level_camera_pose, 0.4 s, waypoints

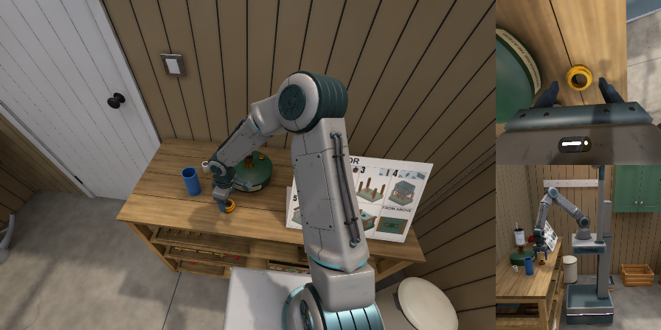R -80 701 434, 0 100 0, -32 0 -95, 78. Base. Head 6 49. Camera 1553, 0 75 66, 100 0 0
R480675359500600500468500405078 B500500500 E500500

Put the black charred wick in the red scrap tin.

R486654371500600501424501435049
